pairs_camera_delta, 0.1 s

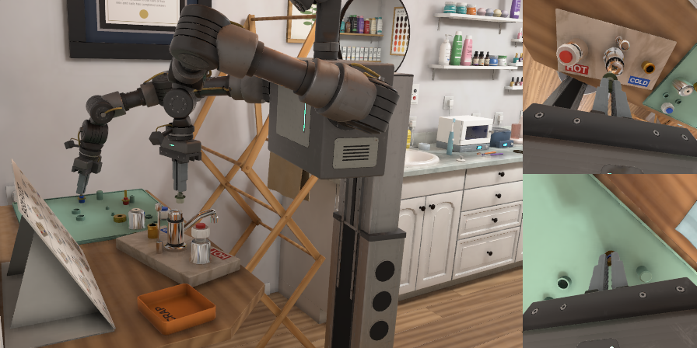R -605 53 1745, -30 92 27, 13 -24 96, 7. L -203 30 1295, -4 97 24, -71 -20 68, 7. Base. Camera 550, 3 -97 -24

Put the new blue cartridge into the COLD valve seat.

R: position x=+0 y=+0 z=+0 rotation rx=+0.0 ry=+0.0 rz=+0.1 grip=-7 | L: position x=+7 y=+16 z=-50 rotation rx=+0.0 ry=+0.1 rz=-0.4 grip=-7 | base forward=+0 left=+0 turn_left=+0.0
